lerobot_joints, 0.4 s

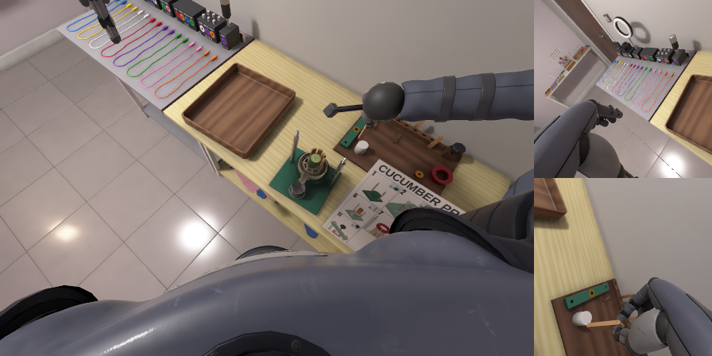R joints 88 70 -118 126 30 -83 85, 439 -383 241, -11 -33 -94, 93 -36 2, 0, tips 15 37 124, 17 54 125, 6 45 63, -10 42 56, -22 42 51. L joints 97 39 -71 106 64 -103 73, 560 169 525, 1 0 -100, -97 -26 -1, 96, tips 15 12 123, 21 -106 124, 4 -106 125, -13 -107 122, -28 -104 102. Torso joints 866. Base. Head -12 66. Camera 108 -13 754, 40 -8 -91, -21 -98 0
{"right_j1.pos": 88.3, "right_j2.pos": 70.0, "right_j3.pos": -117.6, "right_j4.pos": 125.9, "right_j5.pos": 30.4, "right_j6.pos": -83.1, "right_j7.pos": 85.2, "right_grip.pos": 0, "right_thumb_x.pos": 15.0, "right_thumb_y.pos": 36.8, "right_thumb_z.pos": 123.8, "right_index_x.pos": 16.5, "right_index_y.pos": 54.1, "right_index_z.pos": 125.0, "right_middle_x.pos": 6.3, "right_middle_y.pos": 45.3, "right_middle_z.pos": 62.8, "right_ring_x.pos": -10.0, "right_ring_y.pos": 42.2, "right_ring_z.pos": 56.2, "right_little_x.pos": -21.9, "right_little_y.pos": 41.8, "right_little_z.pos": 51.1, "left_j1.pos": 97.0, "left_j2.pos": 39.4, "left_j3.pos": -71.1, "left_j4.pos": 105.6, "left_j5.pos": 63.9, "left_j6.pos": -103.0, "left_j7.pos": 72.9, "left_grip.pos": 100, "left_thumb_x.pos": 15.1, "left_thumb_y.pos": 12.0, "left_thumb_z.pos": 123.1, "left_index_x.pos": 21.1, "left_index_y.pos": -105.7, "left_index_z.pos": 124.2, "left_middle_x.pos": 4.0, "left_middle_y.pos": -106.2, "left_middle_z.pos": 125.3, "left_ring_x.pos": -12.5, "left_ring_y.pos": -106.9, "left_ring_z.pos": 121.5, "left_little_x.pos": -28.1, "left_little_y.pos": -104.4, "left_little_z.pos": 102.2, "t1.pos": 865.8, "forward.pos": 0.0, "left.pos": 0.0, "turn_left.pos": 0.0, "pan.pos": -12.0, "tilt.pos": 66.1}

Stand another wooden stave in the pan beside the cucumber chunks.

{"right_j1.pos": 88.3, "right_j2.pos": 68.3, "right_j3.pos": -120.6, "right_j4.pos": 131.8, "right_j5.pos": 22.4, "right_j6.pos": -77.6, "right_j7.pos": 79.4, "right_grip.pos": 0, "right_thumb_x.pos": 17.0, "right_thumb_y.pos": 46.8, "right_thumb_z.pos": 120.8, "right_index_x.pos": 18.0, "right_index_y.pos": 45.1, "right_index_z.pos": 121.7, "right_middle_x.pos": 6.3, "right_middle_y.pos": 45.2, "right_middle_z.pos": 62.6, "right_ring_x.pos": -10.1, "right_ring_y.pos": 42.4, "right_ring_z.pos": 55.9, "right_little_x.pos": -21.5, "right_little_y.pos": 41.9, "right_little_z.pos": 51.2, "left_j1.pos": 97.0, "left_j2.pos": 39.4, "left_j3.pos": -71.1, "left_j4.pos": 105.7, "left_j5.pos": 63.9, "left_j6.pos": -103.0, "left_j7.pos": 73.0, "left_grip.pos": 100, "left_thumb_x.pos": 15.1, "left_thumb_y.pos": 12.0, "left_thumb_z.pos": 123.1, "left_index_x.pos": 21.1, "left_index_y.pos": -105.7, "left_index_z.pos": 124.2, "left_middle_x.pos": 4.0, "left_middle_y.pos": -106.2, "left_middle_z.pos": 125.3, "left_ring_x.pos": -12.5, "left_ring_y.pos": -106.9, "left_ring_z.pos": 121.5, "left_little_x.pos": -28.1, "left_little_y.pos": -104.4, "left_little_z.pos": 102.2, "t1.pos": 866.4, "forward.pos": 0.0, "left.pos": 0.0, "turn_left.pos": 0.0, "pan.pos": -12.1, "tilt.pos": 66.0}
